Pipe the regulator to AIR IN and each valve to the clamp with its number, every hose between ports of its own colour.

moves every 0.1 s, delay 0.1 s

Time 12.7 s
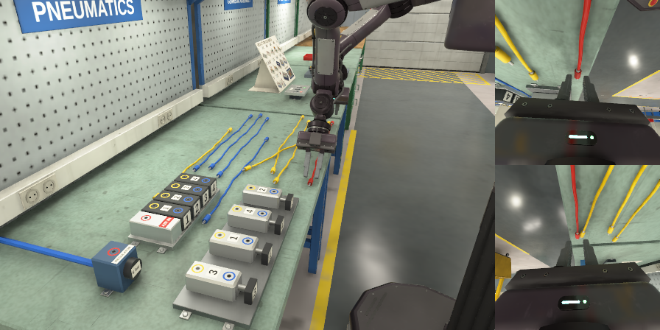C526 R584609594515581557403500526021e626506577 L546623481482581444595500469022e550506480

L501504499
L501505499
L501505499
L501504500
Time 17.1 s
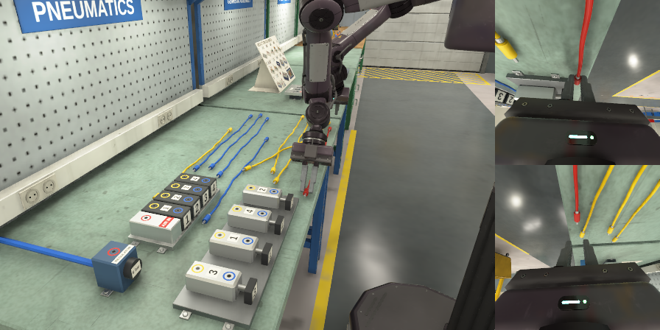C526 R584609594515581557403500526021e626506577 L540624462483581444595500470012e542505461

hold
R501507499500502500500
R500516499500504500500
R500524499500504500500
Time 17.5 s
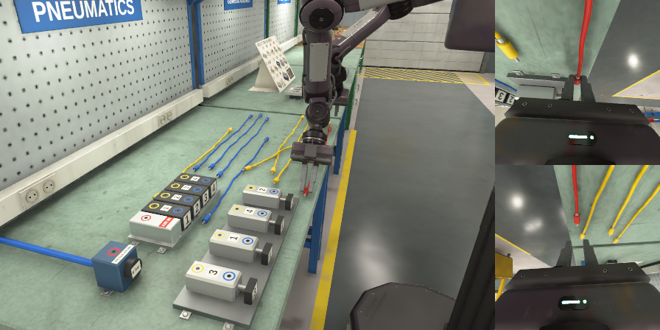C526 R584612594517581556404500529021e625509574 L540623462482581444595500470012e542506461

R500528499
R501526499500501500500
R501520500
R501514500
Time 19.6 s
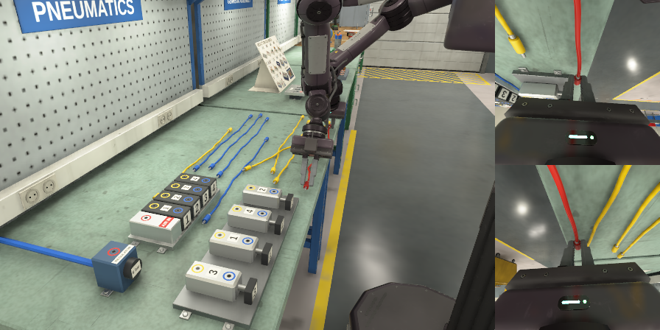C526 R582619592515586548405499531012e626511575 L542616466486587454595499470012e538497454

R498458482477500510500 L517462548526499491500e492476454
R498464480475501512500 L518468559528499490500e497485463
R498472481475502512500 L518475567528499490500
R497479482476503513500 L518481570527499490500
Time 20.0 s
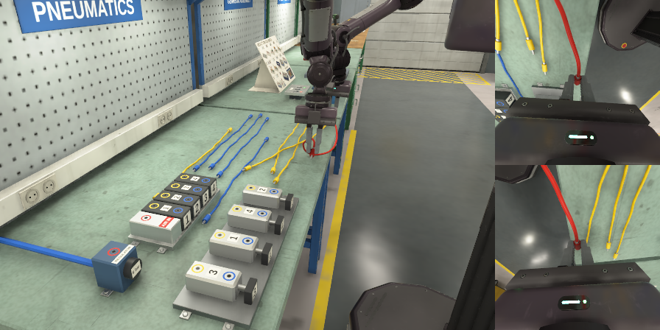C526 R581603584500599515406495533012e643499593 L549601491499600493596499471012e536489437

R498484482478504513500 L517485571526499490500
R499485483479505513500 L515488572525498490500
R501486483480507513500 L514490571523498491500
R502486483481509513500 L512491571522498492500
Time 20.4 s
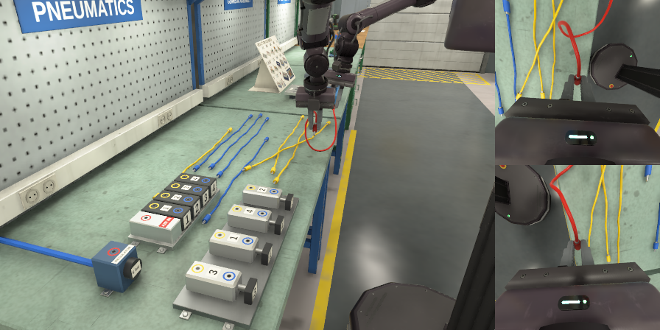C526 R580597576481597484410490543012e661499601 L554596523513595529596496472012e537493437

R504487485481512512500 L509492571521498492500e502516523
R505488487480515511500 L505494570520498493500
R508490490479519511500 L499496566520498494500
R510492494480522509500 L494499558518498494500
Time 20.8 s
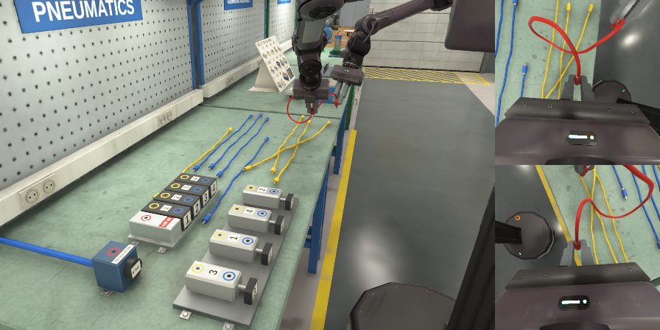C526 R583592571459584463425492565012e680503603 L556592554521580557596494473012e538501447

R512493497481522507500 L489501545515498496500
R512495500482520506500 L486502533512498497500
R509497501487516504500 L487503519508498498500
R506498501492510502500 L490503509505498499500
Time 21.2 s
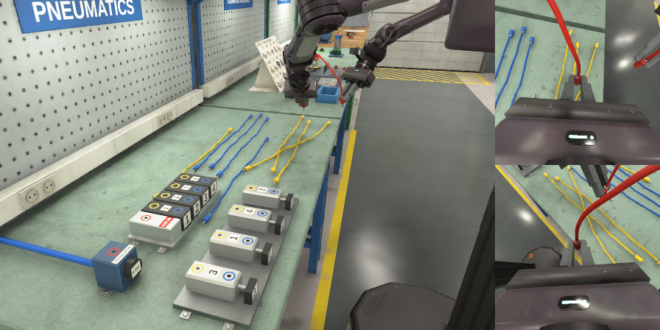C526 R587590571441569459448506585012e696505600 L550593570523567571597494475012e541508454

R503499500496505500500 L495502502
L498501499
hold
hold
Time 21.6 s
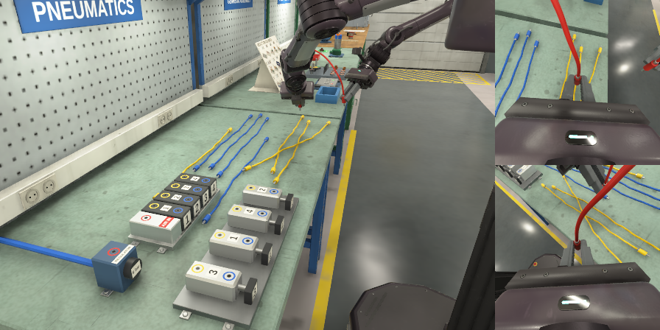C526 R588590572439568459452509587012e698505600 L548593571522565572597494476012e541509454

hold
hold
hold
L501499497
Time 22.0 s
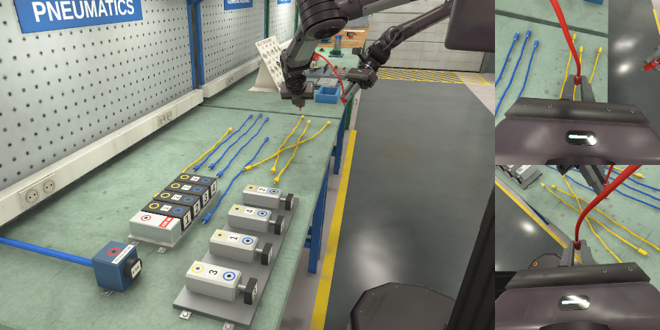C526 R588590572439568459452509587012e698505600 L548593571522566572597494476012e541509454

hold
hold
hold
hold
hold
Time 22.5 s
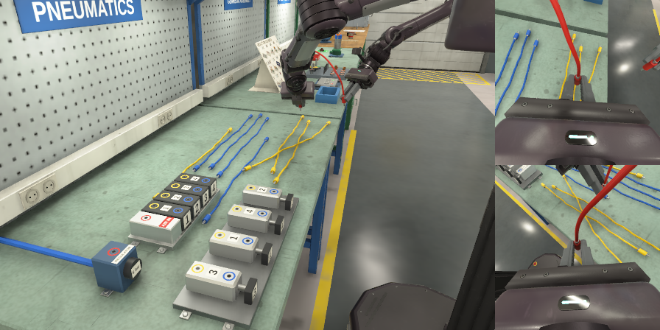C526 R588590572439568459452509587012e698505600 L549593571522566572597494476012e541509454

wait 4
B501501501
B503503507
B507506516
L498500498 B512510526
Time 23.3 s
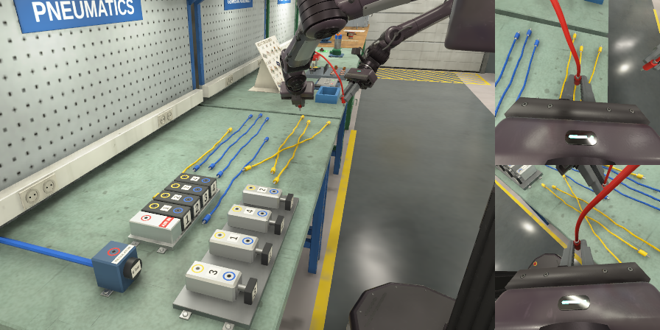C526 R586590571439567458451509586012e693505601 L547593569521566572597494477012e540509451

B516514535
B520518544
B523522552
B526525559
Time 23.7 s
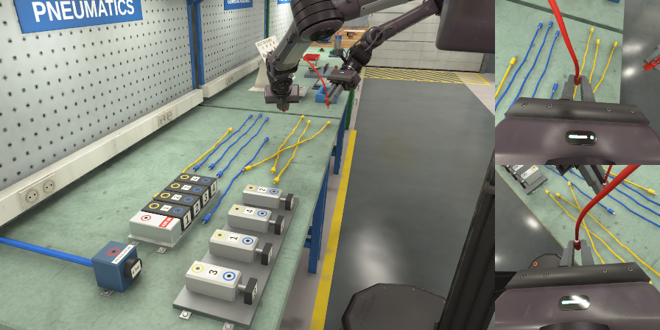C526 R564590561445568451441509580012e664506603 L525594554512566574599494489012e532509435

B528527564
B530529569
B531531573
B533532577
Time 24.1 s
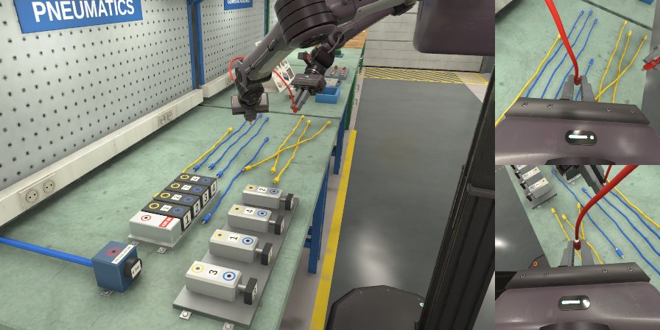C526 R531590537456568441426509566012e619505598 L494594523497566575599494509012e525509406

B534533579
B534534579
B533533578
B533532577
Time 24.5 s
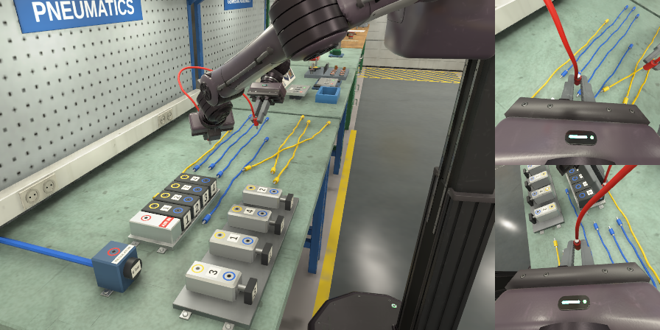C526 R499590500472568432412510546012e569505581 L466594478479566572594494533012e525509372

L503498499500500501500 B532531575
B530530570
B528527565
B526524559
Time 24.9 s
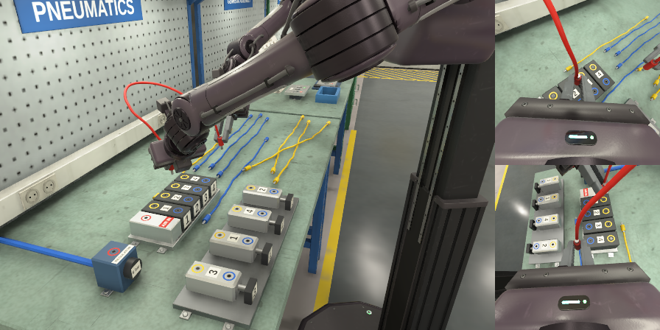C526 R478590460488568427404509525012e530505556 L452594431463566566584494553012e532509342

B523522553
B519519544
B516514536
B512510527
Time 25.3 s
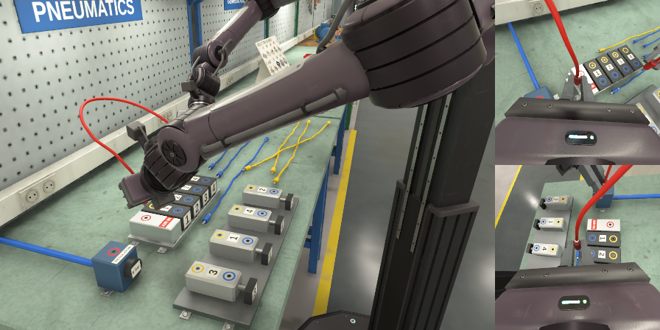C526 R469590431499568427401509510012e507505536 L448594398453565560575494566012e540509324

B508507518
B504504508
hold
hold
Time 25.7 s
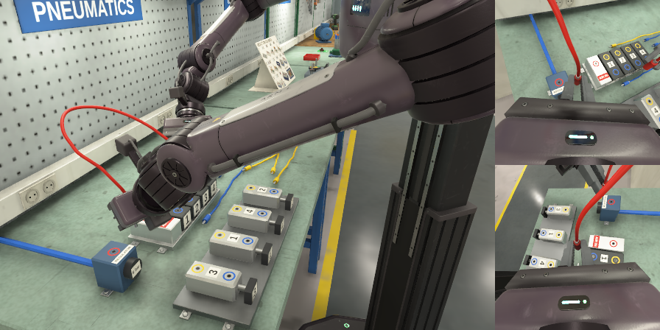C526 R468590422502568427401509506012e502505530 L448593388450565557572494569012e543509319

hold
hold
hold
hold
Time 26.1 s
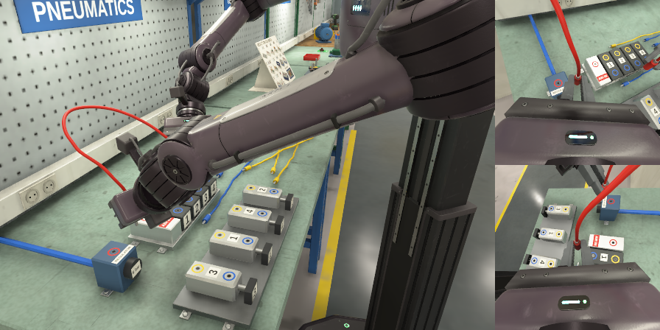C526 R468590423502568426401509506012e502505530 L448593388450566557572495569012e542509320

hold
hold
hold
hold
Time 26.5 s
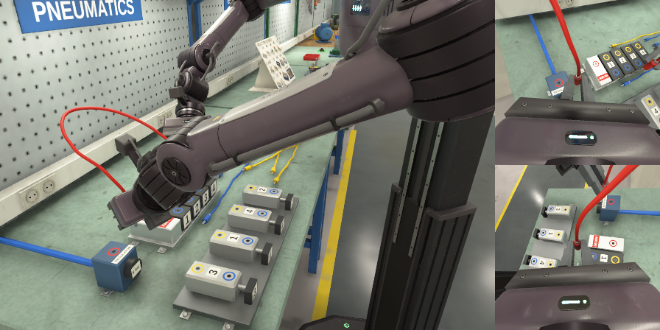C526 R468590422502568426401509506012e502505530 L448593388451566557572494569012e542509320

hold
hold
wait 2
R496499503500503502500 L501500494502498501500
R488501507499506503500 L501501486503496501500
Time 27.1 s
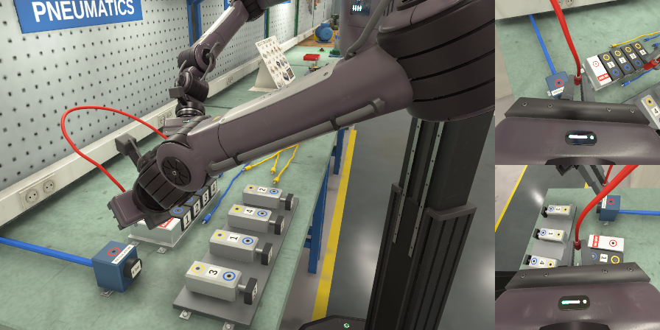C526 R467590422501568426401509506012e503505530 L447593388450565557572494569012e543510319

R477506513497511504500 L503499475502495503500
R468511516495515505500 L504496469500495505500
R466517513494517506500 L503499472499497506500
R470522508495517507500 L502504482499499506500
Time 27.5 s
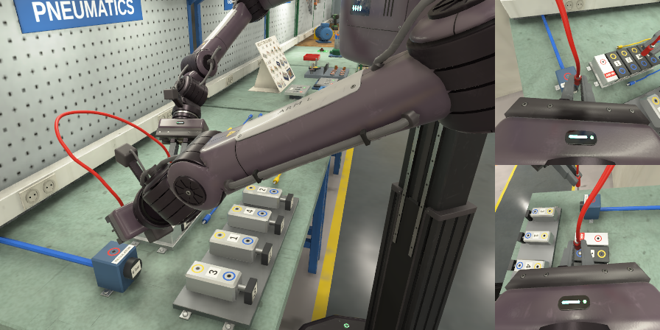C526 R455593428484563424403504524012e505508532 L448593377443561554567497574012e550510314

R482521504497511505500 L501509490500499504500
R493516502499505502500 L500511496
R499508500
L502501500
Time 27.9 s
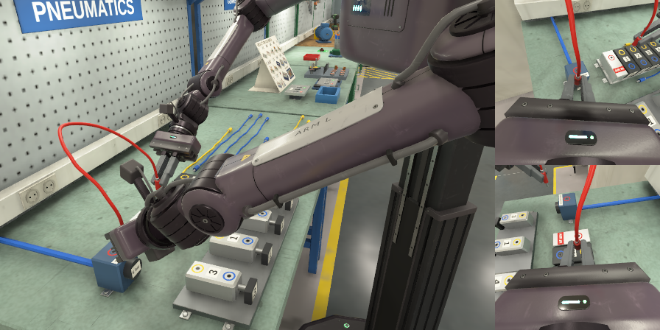C526 R448602430470559425407500537012e505513530 L448597373440559554566500575012e550513315

L502499500
hold
hold
hold
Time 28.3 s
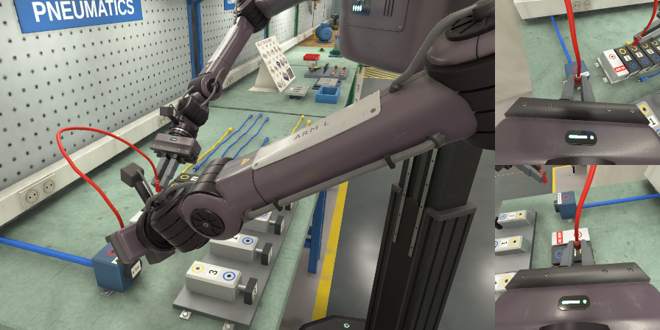C526 R448602430470559425407500537012e505513530 L448597373440559554566500575012e550513315

hold
R499500495 L498499503
R497500490 L494500507
R495502484 L488502511
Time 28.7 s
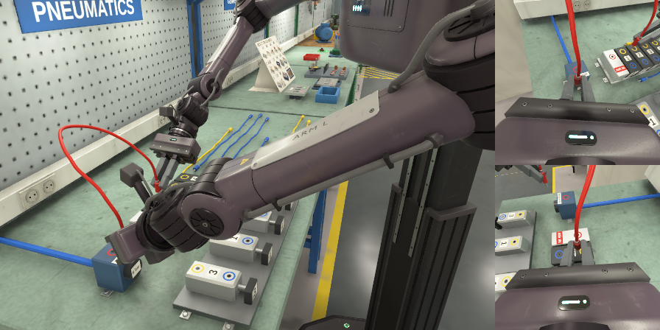C526 R448602428470559425407500537012e504514528 L447597374440559554567500575012e549514316

R492504480 L484504514
R492506477 L483506516
R493508479 L485508515
R496508486 L491508510
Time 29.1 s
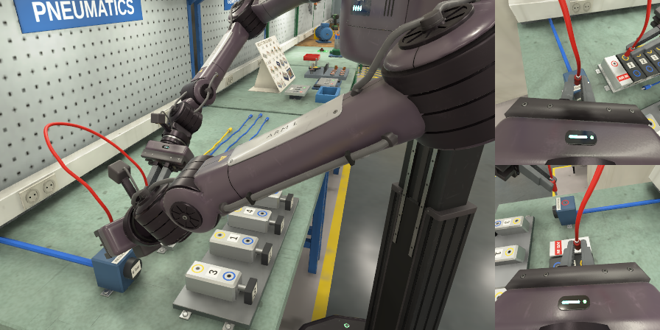C526 R444605419470559425407500537012e500519521 L439600381440559554567500575012e542517324

R499508494 L498508505
R501507498 L501507501
R502507500 L502507499
R502507501 L502507499
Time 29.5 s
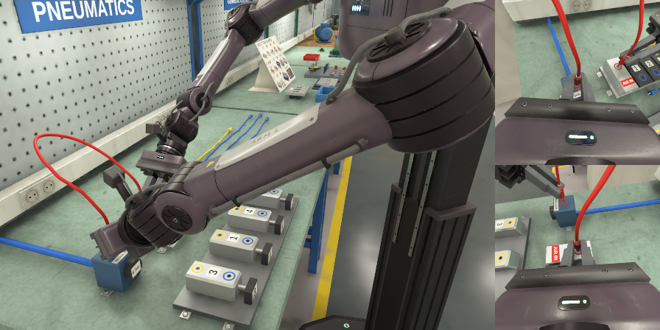C526 R443609417470559425407500537012e500521518 L437604383439559554566500575012e541519327

R502507501501500500500 L503508499499500499500
R502506501502500499500 L503506498
hold
hold
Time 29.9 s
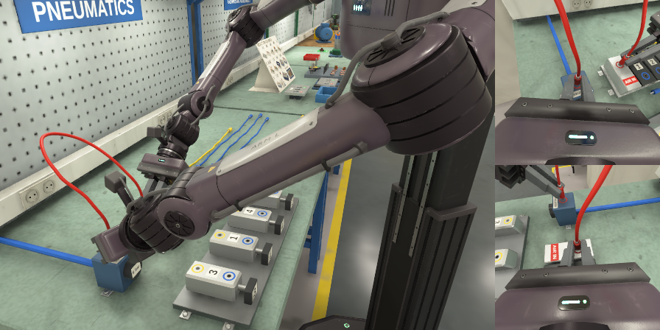C526 R443610417470559425407500537012e500522517 L437605383439559554566500575012e540520328

hold
hold
hold
hold
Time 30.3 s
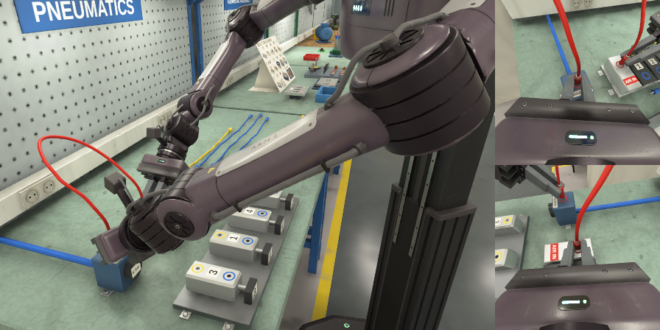C526 R443610417470559425407500537012e500522517 L437606383439559554566500575012e540520328

R502507502 L503507498
R502510502502500499500 L504510497498499498500
R503513503504501499500 L504513496
R503517504505501498500 L505517496497499496500
R503521505505500497500 L506521495
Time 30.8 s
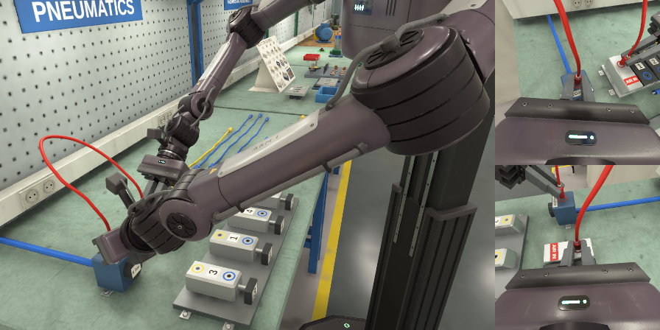C526 R443611417469559426408499538012e499523516 L437606383439558553566501575012e540521329

R503523506506500497500 L506524494496500495500
R503521507 L506521494
L506521494
hold
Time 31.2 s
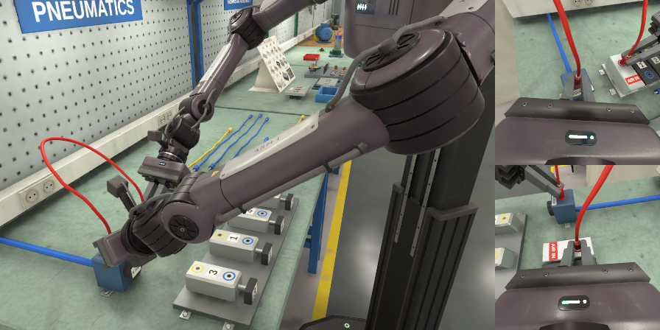C526 R443612417469559425407499538012e499523515 L437607383438558553566501575012e539522331

L506521494496499494500
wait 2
R503514504504500498500 L504513496498500496500
R502506502502500499500 L503506498499500499500
R502501500501500500500 L502501500499500500500
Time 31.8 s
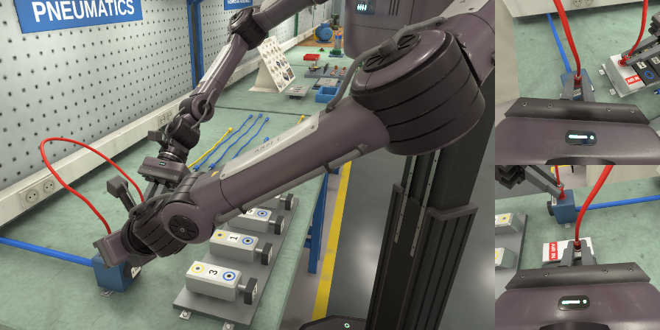C526 R443612417469559425407499538012e500523516 L437607383438558553566501575012e540522330

R502497499500500500500 L501498500500500500500
L501497501500500501500
hold
R501496498499499501500
